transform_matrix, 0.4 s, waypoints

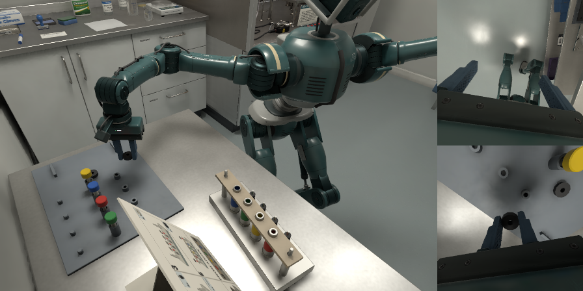R 135 -686 81, -1 -1 -100, -30 -95 1, 28. L 377 177 289, 0 0 -100, 0 -100 0, 110. Base. Camera 775 -654 606, -72 28 -63, 35 94 3
right matrix: 0.955 -0.298 -0.010 0.135 -0.298 -0.955 -0.006 -0.686 -0.007 0.009 -1.000 0.081; gripper: 0.028
left matrix: 1.000 0.000 0.001 0.377 0.000 -1.000 0.001 0.177 0.001 -0.001 -1.000 0.289; gripper: 0.110
base: 0.000 0.000 0.000

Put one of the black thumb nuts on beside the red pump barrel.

right matrix: 0.991 0.133 -0.003 0.234 0.133 -0.991 -0.008 -0.624 -0.004 0.007 -1.000 0.100; gripper: 0.000
left matrix: 1.000 0.000 0.001 0.377 0.000 -1.000 0.000 0.177 0.001 0.000 -1.000 0.289
